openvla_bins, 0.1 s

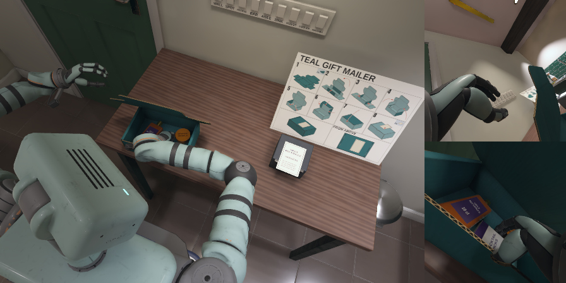R -173 21 986, -3 48 88, 38 -80 46, 50, tips 11 8 104, 18 70 105, 4 71 105. L -355 -202 860, 89 19 41, -44 57 69, 27, tips 13 -19 104, 17 -59 105, 3 -59 105. Base. Camera 1686, 2 -49 -87

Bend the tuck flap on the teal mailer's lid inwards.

128 128 128 128 128 128 110 128 127 128 128 129 128 128 128 128 129 132 119 123 128 116 84 128 128 128 128 128 128 128 128 128 128 128 128
